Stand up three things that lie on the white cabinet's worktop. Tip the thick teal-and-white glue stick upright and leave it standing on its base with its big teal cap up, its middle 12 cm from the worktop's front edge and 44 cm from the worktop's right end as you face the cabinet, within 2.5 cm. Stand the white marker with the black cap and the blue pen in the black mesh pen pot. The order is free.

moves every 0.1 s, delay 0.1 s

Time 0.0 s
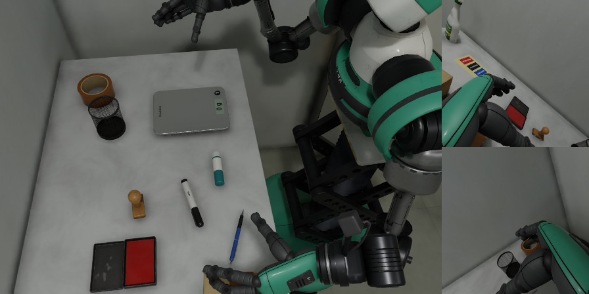C555 R471641443446543428418494558096t515488623i521606624m504606625r487607622l472604602e549697494 L504649307432537563565490575096t515512623i521394624m504394625r487393622l472396602e589700325

hold
Lm500502500
Li498500500m500519499r500511501l500502501
Li496500500m500544485r500542494l502524507
Li495500500m502554462r502563467l506554496
Lm502540457r503550448l507560468
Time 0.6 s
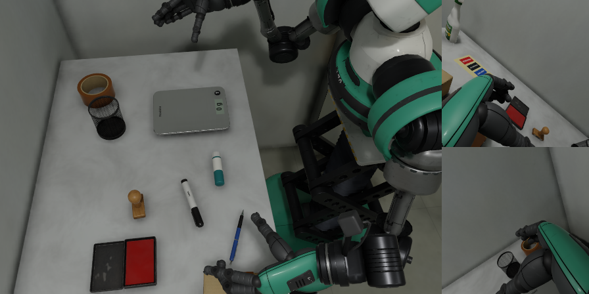C555 R471641443446543428418494558096t515488623i521606624m504606625r487607622l472604602e549697494 L504649307432537563565490575085t515512623i518395624m504429617r487424620l473412608e589700325

Li498500500m502517470l505537455
Ll501510465
Lm500501494l500500486
Lm500500495r500499495l500499494
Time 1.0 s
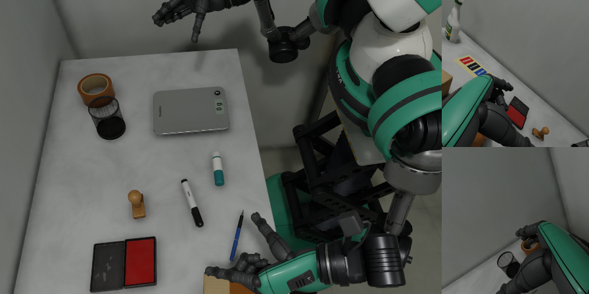C555 R471641443446543428418494558096t515488623i521606624m504606625r487607622l472604602e549697494 L504649307432537563565490575071t515512623i515395624m506457579r490461571l478461564e589700325

Rm500498500
Ri498500500m500481499r500489501l500498501 Lr500500498
Ri496500500m500456485r500458494l502476507 Lr500500499
Ri495500500m502445462r502437467l506446496
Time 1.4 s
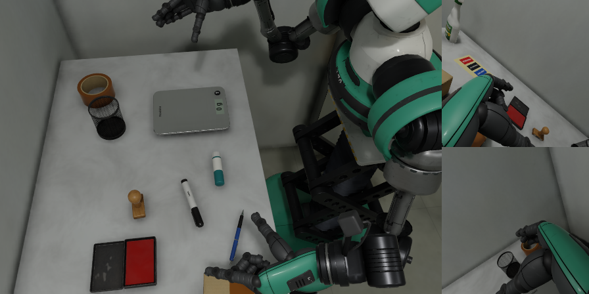C555 R471641443446543428418494558096t515488623i520606624m504593625r487599622l472602603e549697494 L504649307432537563565490575072t515512623i515394624m506457574r490460567l479461560e589700325

Rm502460457r503450448l507440468
Ri498500500m502483470l505463455
Rr501497480l501490465
Rm500499494l500500486
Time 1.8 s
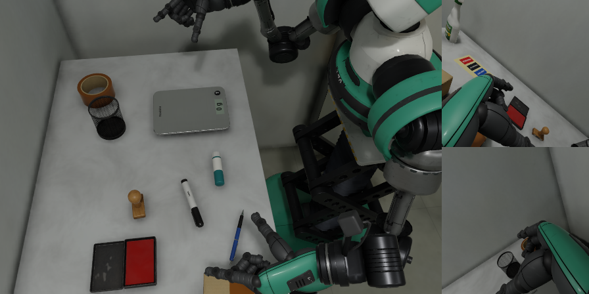C555 R471641443446543428418494558071t515488623i516605624m506544580r490539572l479538570e549697494 L504649307432537563565490575072t515512623i515394624m506457574r490460566l479461560e589700325

Ri500499500m500500495r500501495l500501494
R500504495500499500500t500506501i500494501
R501510487501496500500t500511501i500489501
R502517477502493499500t500512501i500486501
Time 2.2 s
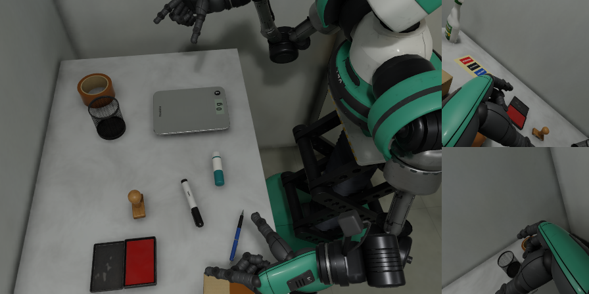C555 R471642442446543427418494557066t515491624i515601625m506543574r490540567l479539560e549697494 L504649307432537563565490575072t515512623i515394624m506457574r490460566l479461560e589700325

R502523468503490499500t500513500i500486500
R502527461504488499500t500512500i500487500
R502528457504486498500t500513500i500494500
R502528456505485498500t500506500i500495500
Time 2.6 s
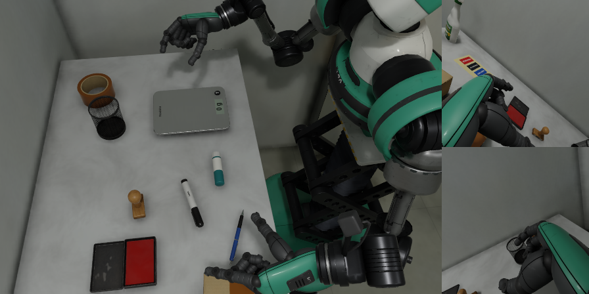C555 R472652428458547422410492544041t515508624i516583625m506543574r490540566l479539560e552699492 L504649307432537563565490575072t515512623i515394624m506457574r490460566l479461560e589701325

R502528456505484498500t500504500
R502529456505484498500t500503500i500495500
R502529456504483498500t501515498i501484498m500500497r500500497l500500498e493498495
R502529457505483498500t500501500i500498500m501500500r499500500l501500500
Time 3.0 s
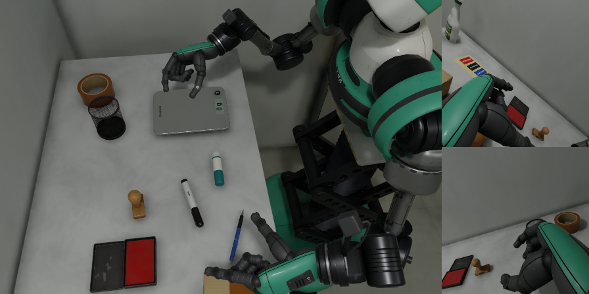C555 R473664409478554419403493522031t515514624i516578625m506543574r490540566l479539560e551700489 L504649307432537563565490575072t515512623i515394624m506457574r490460566l479461560e589700325

R501529457505483498500i499505500m500500501r500500501
R501530457505483499500i499509501l500500501
R501532458505484499500
R501533460505484498500
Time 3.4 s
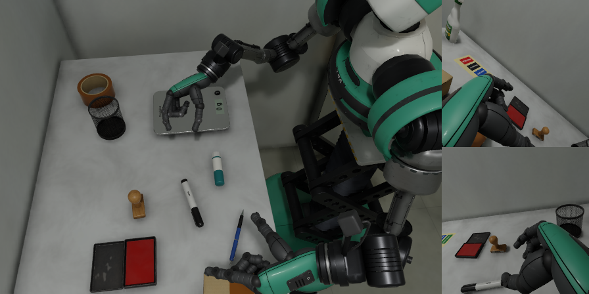C555 R474677392498560420400494498031t515515624i515579625m506543574r490540566l479539560e547699485 L504649307432537563565490575072t515512623i515394624m506457574r490460566l479461560e589700325

R501535461505484498500
R501537464504485498500
R501538469504486499500
R501533477503489499500
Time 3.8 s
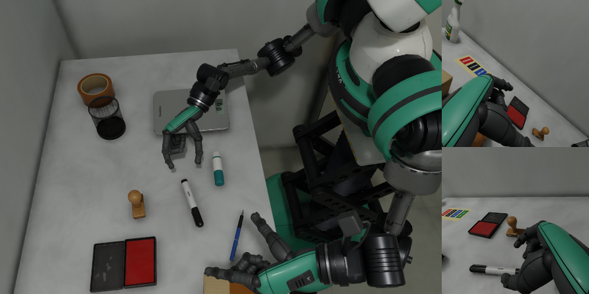C555 R475692376517565426403498476032t515514624i515579625m506543574r490540566l478539560e542697479 L504649307432537563565490575072t515512623i515394624m506457574r490460566l479461560e589700325

R500526485503492499500e492495495
R500516492e492494500
R499507498
R500501500500500500500
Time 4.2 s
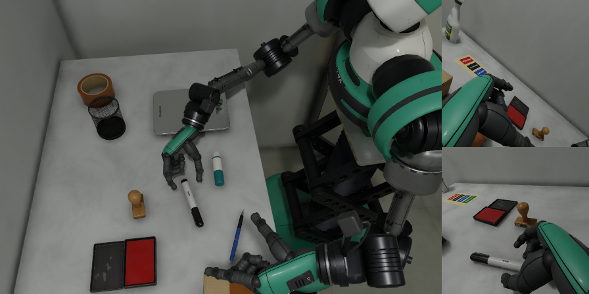C555 R476701370525567430406500466032t515514624i515579625m506543574r490540566l478539560e539695476 L504649307432537563565490575072t515512623i515394624m506457574r490460566l479461560e589701325

hold
Rt500502500i500499500
R499501500t500506500i500495500
R499503500
R500505499500499500500t499500500i500498500
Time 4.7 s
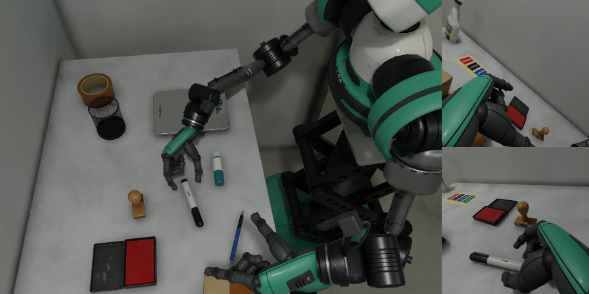C555 R476702370525567430406500466027t515518624i515577625m506543574r490540566l478539560e538695476 L504649307432537563565490575072t515512623i515394624m506457574r490460566l479461560e589700325

R500506499t501509499i501490499m500500499r500500499l500500499
R500506499t500501500i500498500m500501500r500500499l501500500
R500506500t501509499i501491499m500500499r500500499l501500499
R500506500t499497500i499503500m500500501r500500501l501500500
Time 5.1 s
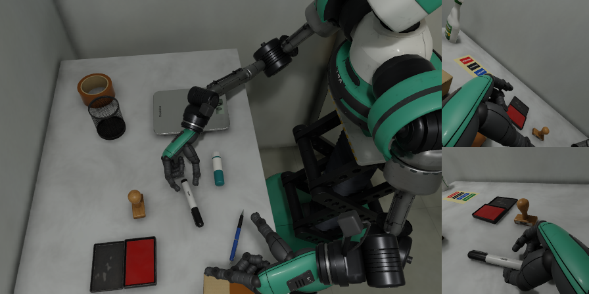C555 R475705370526567430406500465019t516523624i516570625m506544574r490540566l479539559e539695476 L504649307432537563565490575072t515512623i515394624m506457574r490460566l479461560e589700325

R500506500
R500505500l500500501
R500505500
R500506500
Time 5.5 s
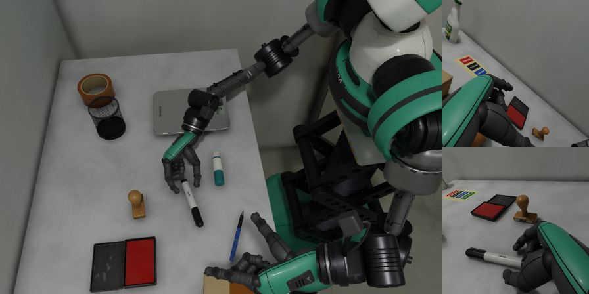C555 R475707370526567430406500465023t515521624i515573625m506543575r490540566l479539560e539695476 L504649307432537563565490575072t515512623i515394624m506457574r490460566l479461560e589700325

R501506500
R501506500
R500500500
R500499500
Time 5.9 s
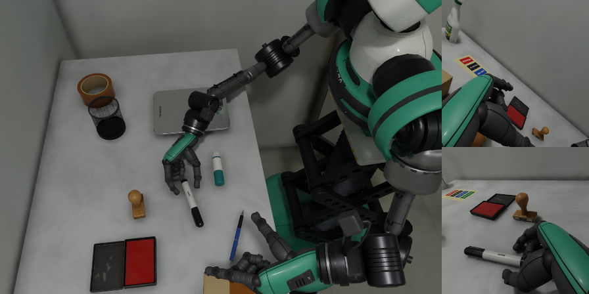C555 R475708370525567430406500465023t516521624i515573625m506543575r490540567l479539560e540696476 L504649307432537563565490575072t515512623i515394624m506457574r490460566l479461560e589700325

hold
hold
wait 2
Rt500504500i500496500
hold
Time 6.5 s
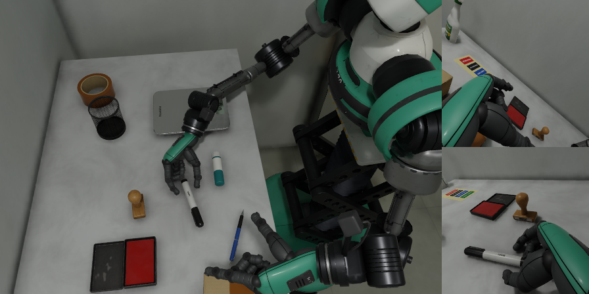C555 R475708370526567430406500466023t515520624i515573625m506543575r490540567l479539560e540696476 L504649307432537563565490575072t515512623i515394624m506457574r490460566l479461560e589700325

Rt500504500i500496500
Rt500504500i500496500
Ri500496500
Rt500503500i500496500
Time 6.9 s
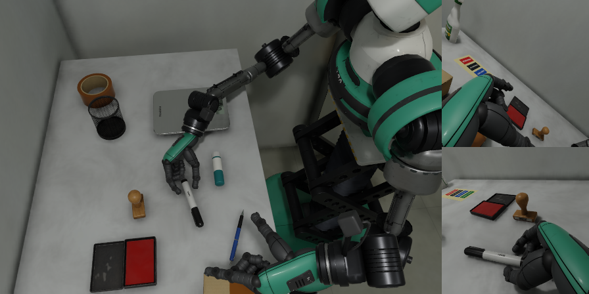C555 R475708370526567430406500465015t515526624i515568625m506543575r490540567l479539560e540696476 L504649307432537563565490575072t515512623i515394624m506457574r490460566l479461560e589700325

Rt500503500i500496500
Rt500503500i500496500
Rt500503500i500496500
Rt499504500i500495500
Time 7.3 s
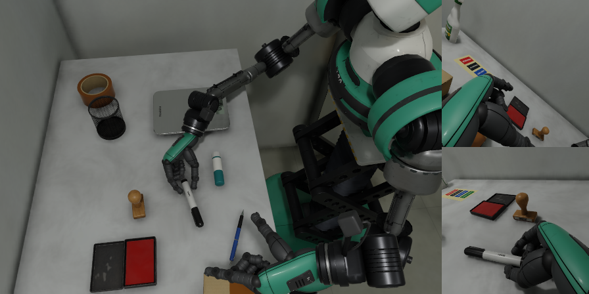C555 R475708370526567430406500465010t515529624i515564625m506543575r490540567l479539560e540696476 L504649307432537563565490575072t515512623i515394624m506457574r490460566l479461560e589700325

Ri500495500
Rt500504500i501495500
Rt500502499i500498499r500500499
Rt500506498i501494498m500500498r500500498l500500498
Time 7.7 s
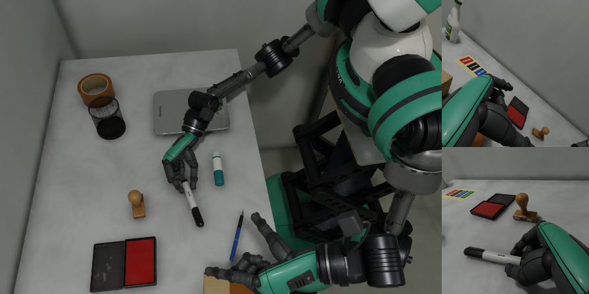C555 R475708370526567430406500466006t515531625i516560626m506543575r490540567l479539560e540696476 L504649307432537563565490575072t515512623i515394624m506457574r490460566l479461560e589700325

Rt501511497i502489496m500500497r500500497
Ri502490497m500500497r500500497l501500497
Rt501505499i501495499m500500497r500500497
Rm500500497r500500497l501500497
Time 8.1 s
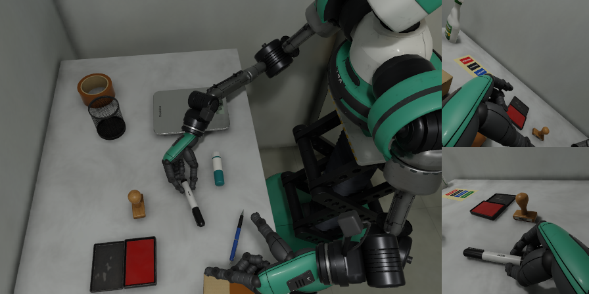C555 R475708370526567430406500466004t515532624i516559625m506544572r490540563l479539557e540696476 L504649307432537563565490575072t515512623i515394624m506457574r490460566l479461560e589700325

Ri500495498m500500497r500500497
Rm500500497r500500497l500500498
hold
R499496501500500501500m500500497r499501498l500501499
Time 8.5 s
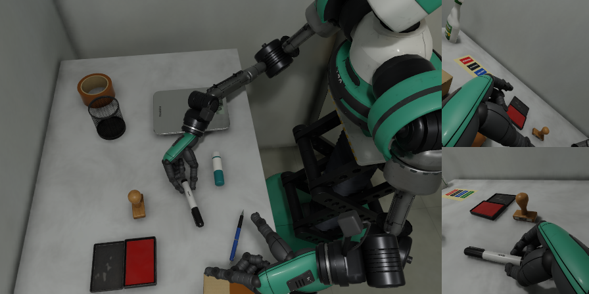C555 R475708370526567430406500465005t516532624i516560625m506544568r491540560l479539554e540696476 L504649307432537563565490575072t515512623i515394624m506457574r490460566l479461560e589700325

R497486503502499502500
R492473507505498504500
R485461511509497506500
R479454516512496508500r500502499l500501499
